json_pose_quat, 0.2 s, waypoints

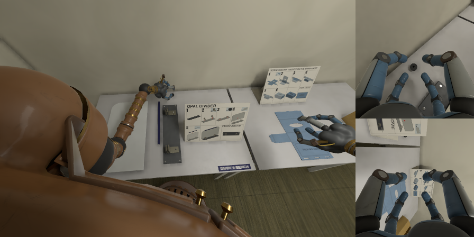R 665 -400 352, 71 41 -57, 71 -41 58, 65, tips 0 -42 179, 42 0 178, 0 42 179, -42 0 179. L 790 445 109, 76 -21 -61, 23 -79 56, 62, tips 0 41 179, 40 0 179, 0 -40 179, -40 0 179. Base. Head 26 57. Camera 97 29 921, 48 24 -84, 44 -90 0
{"right": {"position": [0.665, -0.400, 0.352], "rotation": [0.060, 0.704, 0.540, 0.458], "gripper": 0.065, "thumb": [0.000, -0.042, 0.179], "index": [0.042, 0.000, 0.178], "middle": [0.000, 0.042, 0.179], "ring": [-0.042, 0.000, 0.179]}, "left": {"position": [0.790, 0.445, 0.109], "rotation": [0.223, 0.868, 0.231, 0.378], "gripper": 0.062, "thumb": [0.000, 0.041, 0.179], "index": [0.040, 0.000, 0.179], "middle": [0.000, -0.040, 0.179], "ring": [-0.040, 0.000, 0.179]}, "base": [0.000, 0.000, 0.000], "head": [0.451, 1.002]}

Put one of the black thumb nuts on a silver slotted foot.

{"left": {"position": [0.809, 0.442, 0.087], "thumb": [0.000, 0.040, 0.179], "index": [0.041, 0.000, 0.179], "middle": [0.000, -0.041, 0.179], "ring": [-0.041, 0.000, 0.179]}}
